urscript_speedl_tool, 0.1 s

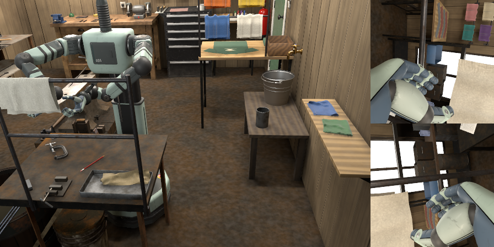R -692 561 1265, 21 -50 -84, -54 66 -52, 39, tips 13 13 105, 17 65 106, 4 66 105, -11 66 102. L -537 555 1249, -53 -50 -68, -25 -68 69, 40, tips 13 -13 104, 17 -66 105, 4 -65 105, -10 -66 102. Base. Camera 1724, -2 47 88, 100 4 0

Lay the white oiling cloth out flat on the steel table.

speedl(in_tool([0.002, 0.065, 0.099, 0.00, 0.00, 0.00]), a=5) # right
rq_move(129) # right
set_thumb([0.000, 0.000, 0.000]) # right
set_index([0.000, 0.000, 0.000]) # right
set_middle([0.000, 0.000, 0.000]) # right
set_ring([0.000, 0.000, 0.000]) # right
speedl(in_tool([0.024, -0.072, 0.078, 0.00, 0.00, 0.00]), a=5) # left
rq_move(129) # left
set_thumb([0.000, 0.000, 0.000]) # left
set_index([0.000, 0.000, 0.000]) # left
set_middle([0.000, 0.000, 0.000]) # left
set_ring([0.000, 0.000, 0.000]) # left
set_base([0.000, 0.000, 0.00])
